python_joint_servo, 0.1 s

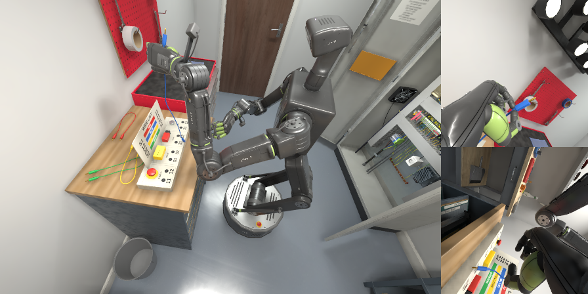R joints 29 14 -58 125 24 -49 -65, 387 142 1030, 85 43 -32, -45 89 1, 15, tips 17 26 107, 17 69 107, 6 43 74, -10 40 66, -22 39 60. L joints 64 33 -6 109 55 -74 84, 548 191 1399, 43 -89 -17, -90 -40 -18, 0, tips 17 -38 105, 19 -56 107, 6 -45 63, -10 -43 56, -22 -42 51. Torso joints 468. Base. Camera 172 718 1630, 17 -63 -76, -93 -35 8
right.servo_j([0.512, 0.237, -1.015, 2.176, 0.416, -0.859, -1.138])
right.gripper.move(0.015)
right.move_thumb(0.017, 0.026, 0.107)
right.move_index(0.017, 0.069, 0.107)
right.move_middle(0.006, 0.043, 0.074)
right.move_ring(-0.010, 0.040, 0.066)
right.move_little(-0.022, 0.039, 0.060)
left.servo_j([1.120, 0.576, -0.106, 1.904, 0.963, -1.285, 1.461])
left.gripper.move(0.000)
left.move_thumb(0.017, -0.038, 0.105)
left.move_index(0.019, -0.056, 0.107)
left.move_middle(0.006, -0.045, 0.063)
left.move_ring(-0.010, -0.043, 0.056)
left.move_little(-0.022, -0.042, 0.051)
torso.move(0.468)
base.move(0.000, 0.000, 0.000)

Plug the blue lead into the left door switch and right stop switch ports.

right.servo_j([0.546, 0.220, -1.025, 2.134, 0.425, -0.869, -1.148])
right.gripper.move(0.019)
right.move_thumb(0.017, 0.023, 0.107)
right.move_index(0.017, 0.071, 0.107)
left.move_thumb(0.018, -0.043, 0.103)
left.move_index(0.020, -0.052, 0.104)
left.move_middle(0.006, -0.044, 0.063)
left.move_ring(-0.011, -0.042, 0.056)
left.move_little(-0.021, -0.041, 0.052)
